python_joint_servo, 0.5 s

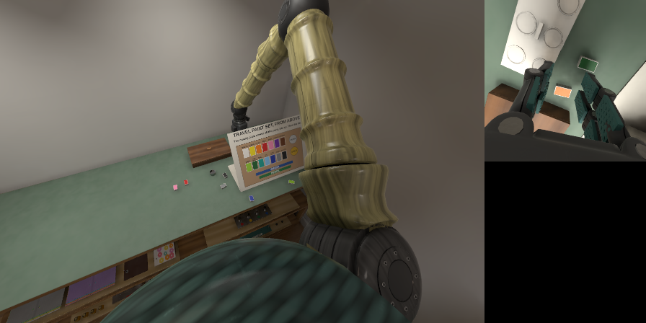R joints 125 27 1 91 -30 -35 92, 773 -464 56, 0 -2 -100, -100 -2 0, 44. Torso joints 659. Base. Head -33 48. Camera 116 -45 726, 56 -37 -74, -55 -83 0
arm.servo_j([2.181, 0.464, 0.019, 1.583, -0.525, -0.612, 1.614])
arm.gripper.move(0.044)
torso.move(0.659)
base.move(0.000, 0.000, 0.000)
head.move(-0.584, 0.832)

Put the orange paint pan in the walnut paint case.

arm.servo_j([2.164, 0.460, 0.031, 1.596, -0.514, -0.590, 1.615])
